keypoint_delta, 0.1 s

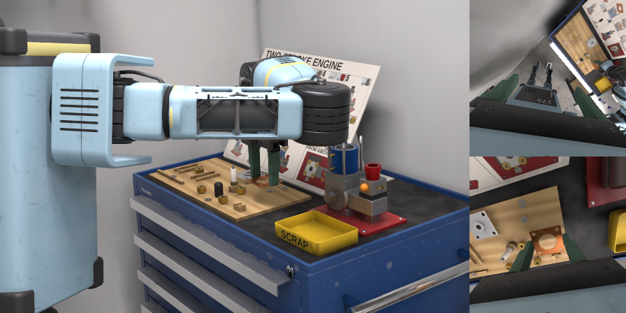R 34 493 1469, -1 100 1, 53 1 -85, 57. L -305 80 1588, 0 100 0, 93 0 -38, 110. Base. Camera 558, -2 29 96, 100 6 0

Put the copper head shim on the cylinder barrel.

R523453489506501489493500510 L500500500 B500500500
